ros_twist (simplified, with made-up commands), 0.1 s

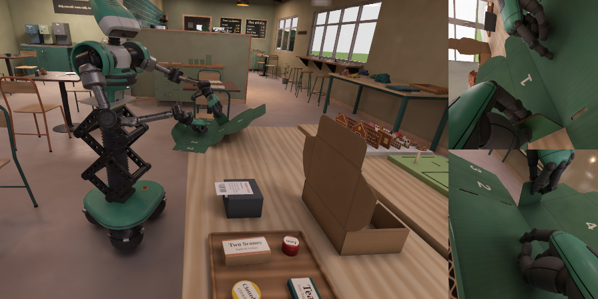R 545 -36 794, 16 22 -96, 61 74 27, 0, tips 33 78 94, 33 107 122, 5 40 64, -10 38 58, -22 37 55. L 619 131 874, 59 13 -80, -20 98 1, 0, tips 12 -37 124, 25 -48 125, 5 -51 124, -10 -42 56, -22 -42 51. Base. Camera 934 -1396 1315, -16 91 -39, 98 20 5

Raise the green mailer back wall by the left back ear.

right_twist: {linear: {x: 0.000, y: 0.000, z: 0.000}, angular: {x: 0.00, y: 0.00, z: 0.00}}
right_gripper: {position: 0.000}
right_thumb: {thumb_x: 0.000, thumb_y: 0.000, thumb_z: 0.000}
right_index: {index_x: 0.000, index_y: 0.000, index_z: 0.000}
right_middle: {middle_x: 0.000, middle_y: 0.000, middle_z: 0.000}
right_ring: {ring_x: 0.000, ring_y: 0.000, ring_z: 0.000}
right_little: {little_x: 0.000, little_y: 0.000, little_z: 0.000}
left_twist: {linear: {x: -0.062, y: -0.042, z: -0.034}, angular: {x: 0.05, y: -0.20, z: 0.43}}
left_gripper: {position: 0.000}
left_thumb: {thumb_x: 0.000, thumb_y: 0.000, thumb_z: 0.000}
left_index: {index_x: 0.000, index_y: 0.000, index_z: 0.000}
left_middle: {middle_x: 0.000, middle_y: 0.000, middle_z: 0.000}
left_ring: {ring_x: 0.000, ring_y: 0.000, ring_z: 0.000}
left_little: {little_x: 0.000, little_y: 0.000, little_z: 0.000}
cmd_vel: {linear: {x: 0.000, y: 0.000}, angular: {z: 0.00}}
